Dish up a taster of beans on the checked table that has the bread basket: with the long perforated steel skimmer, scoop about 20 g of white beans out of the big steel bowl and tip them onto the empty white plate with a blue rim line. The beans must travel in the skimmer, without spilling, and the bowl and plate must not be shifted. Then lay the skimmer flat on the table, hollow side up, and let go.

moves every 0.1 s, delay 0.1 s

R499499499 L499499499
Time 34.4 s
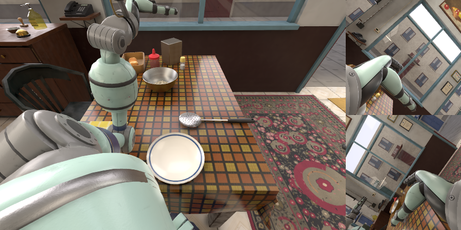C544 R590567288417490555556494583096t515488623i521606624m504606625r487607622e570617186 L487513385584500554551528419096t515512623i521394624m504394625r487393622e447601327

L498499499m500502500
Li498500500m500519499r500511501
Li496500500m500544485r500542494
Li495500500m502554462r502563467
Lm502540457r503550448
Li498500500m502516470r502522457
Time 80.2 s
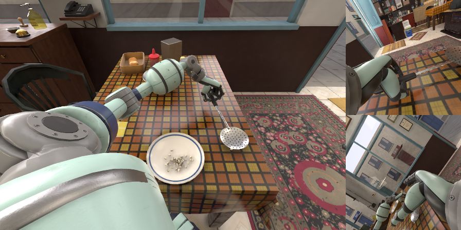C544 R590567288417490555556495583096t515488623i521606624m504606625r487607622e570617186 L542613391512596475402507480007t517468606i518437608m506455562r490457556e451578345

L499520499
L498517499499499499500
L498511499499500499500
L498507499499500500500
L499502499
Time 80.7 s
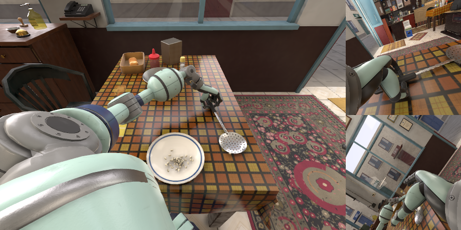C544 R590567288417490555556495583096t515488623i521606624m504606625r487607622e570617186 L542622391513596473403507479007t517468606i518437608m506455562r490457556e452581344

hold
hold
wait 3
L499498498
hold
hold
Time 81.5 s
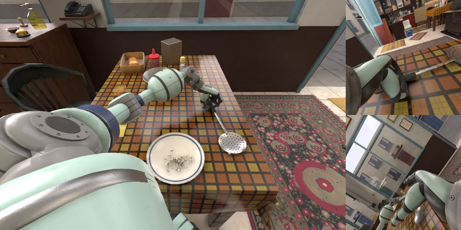C544 R590567288417490555556495583096t515488623i521606624m504606625r487607622e570617186 L542622391513596473403507479007t517468606i518437608m506455562r490457556e452581344

hold
L499500499
L499502499
L499504499
L499505498
L499504498
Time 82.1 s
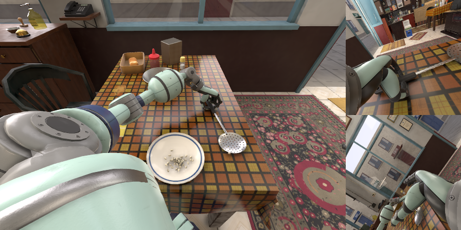C544 R590567288417490555556495583096t515488623i521606624m504606625r487607622e570617186 L542624391513596473403507479007t517468606i518437608m506455562r490457556e453582343

L499504499
L499498498
hold
hold
hold
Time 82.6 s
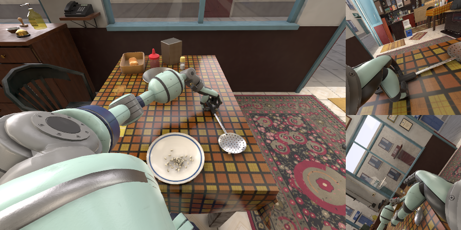C544 R590567288417490555556495583096t515488623i521606624m504606625r487607622e570617186 L542625391513596473402507479007t517468606i518437607m506455562r490457556e453582343

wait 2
L499499499t501492497i502509496
Lt500497499i500504499
Lt500501500i499500500
L498499499i500499500
hold
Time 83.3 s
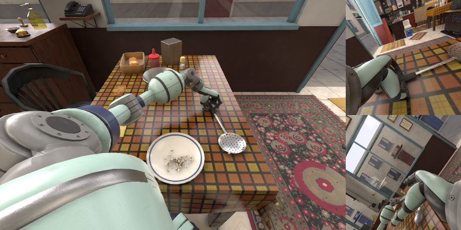C544 R590567288417490555556495583096t515488623i521606624m504606625r487607622e570617186 L543624391513596473403507479009t517469606i518436608m506455562r490457556e453582343

Lt500501499i500500499
Lt500503500i500498499
Lt499507500i499494499m500501503r500501502
Lt499510501i499490500m500502507r500502506
Lt498511501i499491500m500501509r500503507
Lt498510500i499495500r500502506
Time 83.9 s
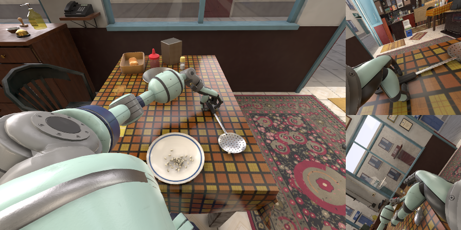C544 R590567288417490555556495583096t515488623i521606624m504606625r487607622e570617186 L542624391513596473403507479020t517478606i517427607m506457567r490459560e453582343

Lt499507500m500499505r500500504
Lr500500503
Lt501503499m500500502
Lt501502499
Lt501501499
L499500498
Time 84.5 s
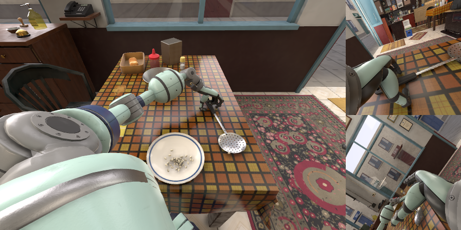C544 R590567288417490555556495583096t515488623i521606624m504606625r487607622e570617186 L542624391513596473402507479029t516484607i516424607m506457574r490460566e453582344

L499497498t501500499
L499493498
L499485499t499499499
L498478498t499498500
L497473497502500499500
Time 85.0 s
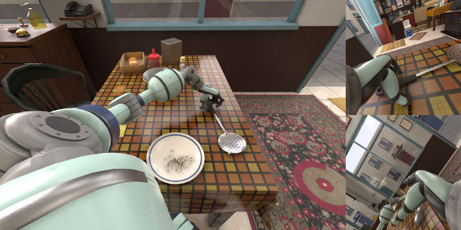C544 R590567288417490555556495583096t515488623i521606624m504606625r487607622e570617186 L542619391513596473402507479027t516483606i516424607m506457574r490460566e452580344

L496469495504499498500
L494468492507498497500
L491469489509497495500
L489470485512497494500
L488470482514497494500
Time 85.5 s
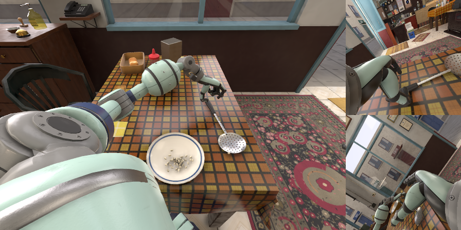C544 R590567288417490555556495583096t515488623i521606624m504606625r487607622e570617186 L540605388518597486404515477026t516482607i516424607m506457574r490460566e439578344

L488470482515496493500
R499499499 L488471482515496493500
L488474483514497494500
L490478486512497495500
L493484490508498496500
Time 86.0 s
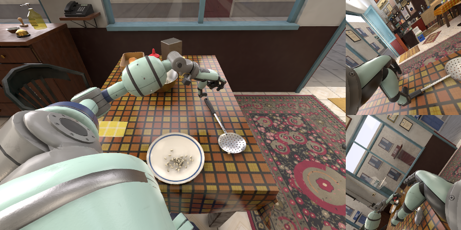C544 R590567288417490555556495583096t515488623i521606624m504606625r487607622e570617186 L535589381529595514408532477026t516482607i516424607m506457574r490460566e422573341

L495489493505499497500
L496494496
L498498498501500499500
hold
hold
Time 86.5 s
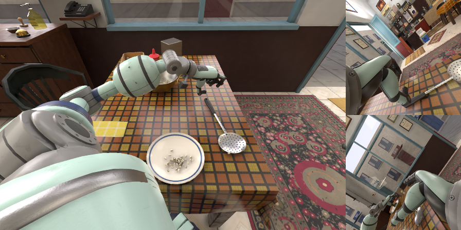C544 R590567288417490555556495583096t515488623i521606624m504606625r487607622e570617186 L534586379532592521409536478026t516482607i516424607m506457574r490460566e420572340

L498499499
hold
L497499499
L497500500
hold
hold
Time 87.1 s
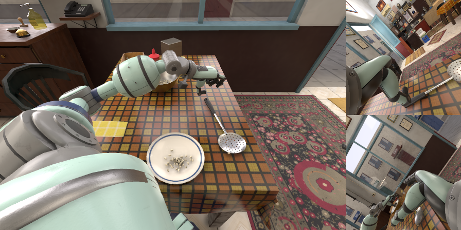C544 R590567288417490555556495583096t515488623i521606624m504606625r487607622e570617186 L534586379532592521409537478026t516482607i516424607m506457574r490460566e419572340

hold
hold
hold
hold
hold
